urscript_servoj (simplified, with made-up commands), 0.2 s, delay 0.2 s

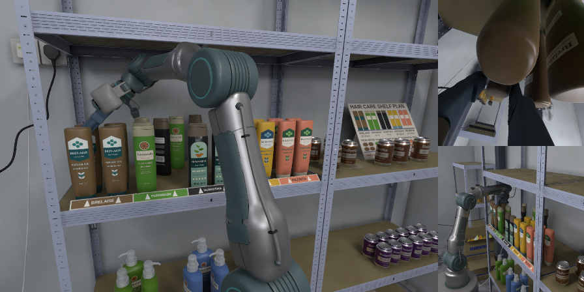R joints -22 13 77 43 75 -75, 499 366 1218, -1 70 -71, -100 -2 0, 46. Torso joints 43. Base. Camera -299 193 1333, 93 -28 -22, -29 -96 1
servoj([-0.3838, 0.2287, 1.3384, 0.7473, 1.3162, -1.3074])
rq_move(125)
set_torso([0.043])
set_base([0.000, 0.000, 0.0000])

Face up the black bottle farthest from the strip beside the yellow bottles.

servoj([-0.2681, 0.1857, 1.3636, 0.9065, 1.3756, -1.3966])
